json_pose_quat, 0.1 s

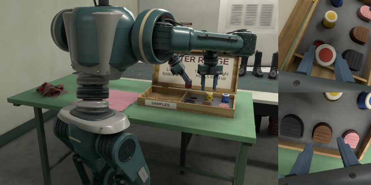R 508 -233 117, 0 -2 -100, 67 -74 1, 48. L 558 -99 114, 24 -54 -81, -91 -42 1, 34. Base. Camera -670 -681 493, 76 57 -31, 60 -80 0
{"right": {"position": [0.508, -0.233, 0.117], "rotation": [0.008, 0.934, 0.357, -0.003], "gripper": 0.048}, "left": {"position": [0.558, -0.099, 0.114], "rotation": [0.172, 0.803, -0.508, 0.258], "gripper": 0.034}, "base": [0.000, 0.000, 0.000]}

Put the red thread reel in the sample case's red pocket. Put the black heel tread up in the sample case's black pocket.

{"right": {"position": [0.508, -0.232, 0.116]}, "left": {"position": [0.560, -0.101, 0.110], "gripper": 0.021}}
